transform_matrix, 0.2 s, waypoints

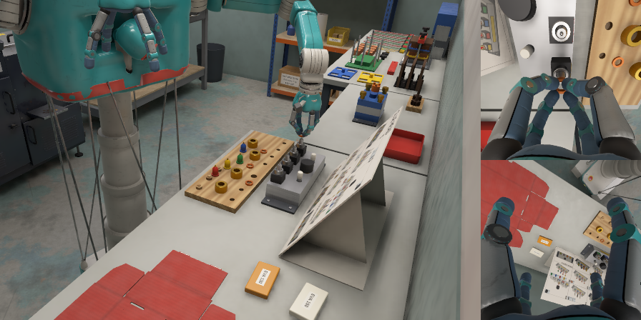R 416 -199 1242, 0 0 -100, 0 100 0, 126, tips 0 -73 123, 72 0 123, 0 72 123, -72 0 123. L 442 360 927, 0 -1 -100, -48 -88 0, 9, tips 0 11 122, 12 0 122, 0 -12 122, -13 0 122. Base. Camera 1009 -571 1434, -57 65 -50, 73 68 6
right matrix: -1.000 0.000 -0.002 0.416 0.000 1.000 0.000 -0.199 0.002 0.000 -1.000 1.242; gripper: 0.126; thumb: 0.000 -0.073 0.123; index: 0.072 0.000 0.123; middle: 0.000 0.072 0.123; ring: -0.072 0.000 0.123
left matrix: 0.877 -0.481 0.000 0.442 -0.481 -0.877 -0.005 0.360 0.002 0.004 -1.000 0.927; gripper: 0.009; thumb: 0.000 0.011 0.122; index: 0.012 0.000 0.122; middle: 0.000 -0.012 0.122; ring: -0.013 0.000 0.122
base: 0.000 0.000 0.000

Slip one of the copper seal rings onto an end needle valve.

right matrix: -1.000 0.000 -0.001 0.416 0.000 1.000 0.000 -0.199 0.001 0.000 -1.000 1.242
left matrix: 0.877 -0.481 0.003 0.442 -0.481 -0.877 -0.005 0.360 0.005 0.003 -1.000 0.927; gripper: 0.000; thumb: 0.000 -0.005 0.111; index: -0.013 0.000 0.105; middle: 0.000 0.012 0.105; ring: 0.012 0.000 0.105
